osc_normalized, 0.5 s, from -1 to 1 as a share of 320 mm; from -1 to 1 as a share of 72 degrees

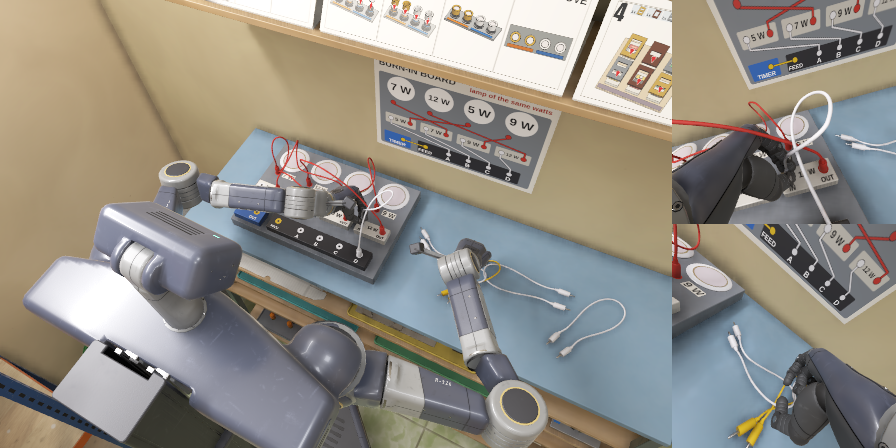R 508 -309 61, 0 0 -100, 100 0 0, 8, tips 17 30 106, 18 63 108, 6 43 74, -10 40 66, -22 39 60. L 526 -31 88, 6 -38 -92, -99 -13 -1, 0, tips 17 -37 124, 23 -48 124, 7 -55 125, -10 -41 59, -21 -41 53. Base. Camera -112 -419 1202, 44 33 -83, 47 -88 -9

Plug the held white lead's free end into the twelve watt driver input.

[0.000, 0.000, 0.000, 0.000, 0.000, 0.000, 0.83, 0.000, 0.000, 0.000, 0.000, 0.000, 0.000, 0.000, 0.000, 0.000, 0.000, 0.000, 0.000, 0.000, 0.000, 0.000, 0.000, 0.002, -0.013, 0.000, 0.000, 0.000, 1.00, 0.002, -0.017, -0.007, -0.002, 0.005, -0.001, -0.002, 0.009, -0.004, -0.003, -0.003, -0.007, -0.001, -0.003, -0.002, 0.000, 0.000, 0.000]
